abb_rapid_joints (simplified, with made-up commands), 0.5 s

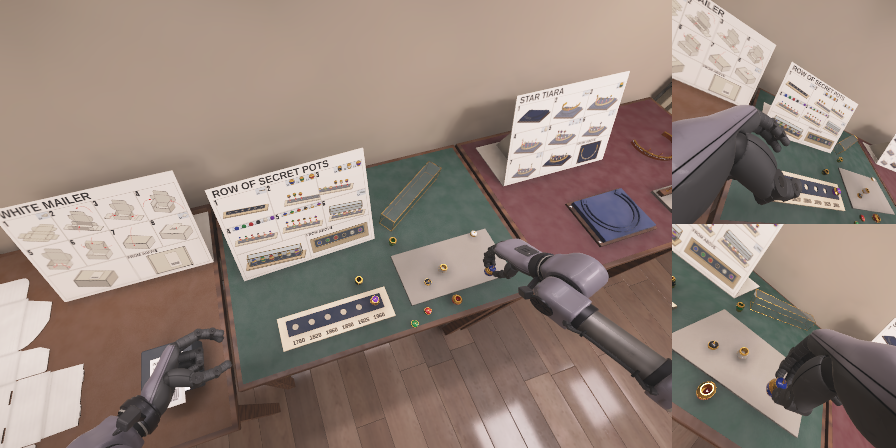R joints -27 56 106 40 -36 17, 386 -503 122, 0 0 -100, 100 5 0, 11, tips 15 34 124, 22 62 125, 5 60 125, -12 43 56, -28 41 51. L joints -26 23 134 52 -51 52, 369 172 236, 8 -90 -43, -95 -20 23, 48, tips 15 -16 124, 23 -78 126, 5 -78 125, -11 -40 66, -27 -38 59. Torso joints 581. Base. Head -17 60. Camera 223 -20 877, 47 -15 -87, -30 -96 0
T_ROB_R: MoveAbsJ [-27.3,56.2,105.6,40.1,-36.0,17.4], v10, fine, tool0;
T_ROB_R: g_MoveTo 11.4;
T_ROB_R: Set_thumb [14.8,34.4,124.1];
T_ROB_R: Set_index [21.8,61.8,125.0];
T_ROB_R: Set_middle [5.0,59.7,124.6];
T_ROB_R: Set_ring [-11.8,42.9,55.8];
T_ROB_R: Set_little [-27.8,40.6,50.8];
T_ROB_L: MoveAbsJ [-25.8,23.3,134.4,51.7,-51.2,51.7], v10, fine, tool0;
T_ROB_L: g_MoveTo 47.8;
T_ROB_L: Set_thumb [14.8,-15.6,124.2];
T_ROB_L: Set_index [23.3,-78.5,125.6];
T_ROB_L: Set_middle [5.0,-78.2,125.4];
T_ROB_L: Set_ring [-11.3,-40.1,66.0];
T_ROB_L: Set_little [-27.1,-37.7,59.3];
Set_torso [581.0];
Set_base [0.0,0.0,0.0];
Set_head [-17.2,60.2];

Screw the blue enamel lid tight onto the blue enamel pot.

T_ROB_R: MoveAbsJ [-25.1,54.8,106.4,43.3,-38.3,11.1], v40, fine, tool0;
T_ROB_R: g_MoveTo 0.0;
T_ROB_R: Set_thumb [16.9,50.1,119.0];
T_ROB_R: Set_index [20.8,52.7,122.0];
T_ROB_R: Set_middle [5.0,53.2,121.8];
T_ROB_R: Set_ring [-11.8,43.0,55.7];
T_ROB_R: Set_little [-27.7,40.7,50.8];
T_ROB_L: g_MoveTo 47.9;
T_ROB_L: Set_thumb [14.9,-15.4,124.2];
T_ROB_L: Set_index [23.5,-78.6,125.6];
T_ROB_L: Set_middle [5.0,-78.3,125.3];
T_ROB_L: Set_ring [-11.3,-40.1,66.1];
T_ROB_L: Set_little [-27.3,-37.6,59.3];
